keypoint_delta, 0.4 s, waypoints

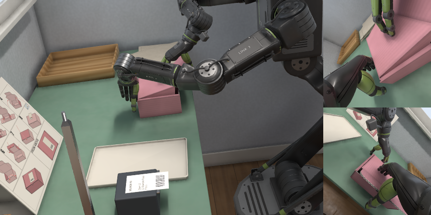R -35 706 1611, -5 100 -1, -98 -5 -19, 96, tips 15 -13 122, 21 107 123, 4 105 124, -12 102 121, -27 103 103. L -207 768 1555, -10 99 -1, 3 -1 -100, 68, tips 15 -6 124, 20 -88 125, 4 -89 125, -12 -89 121, -27 -91 109. Base. Camera 1598, -6 46 89, 99 14 0

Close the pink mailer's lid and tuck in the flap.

R514494500496500500505501502t501484490i500507496m500510496r500513496l499509494 L500500500500500504501500495t500500500i502499500m500500500r500500500l500499500 B500500500
